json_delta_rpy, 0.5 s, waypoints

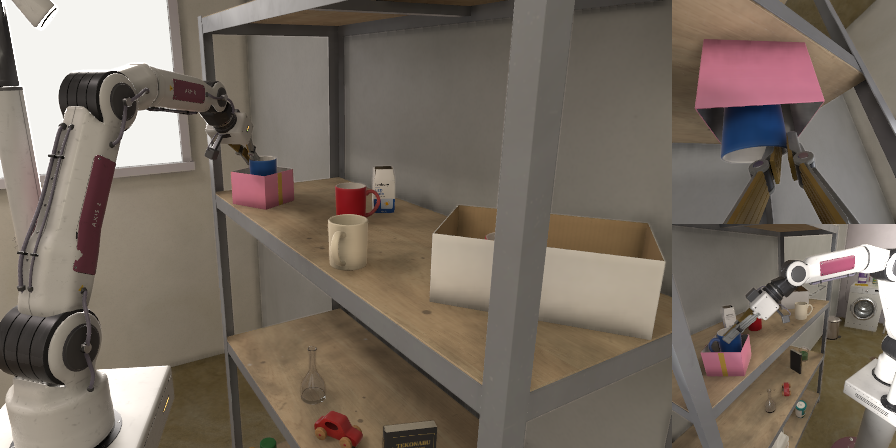R 302 673 1222, 29 71 -64, -93 38 0, 8. Camera 398 -757 1460, 9 95 -29, 100 -10 -1

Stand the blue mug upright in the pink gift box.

{"arm": {"position": {"x": -0.7, "y": -0.4, "z": -33.4}, "rotation": {"roll": -0.1, "pitch": 0.0, "yaw": 0.5}, "grip": 0.13}}
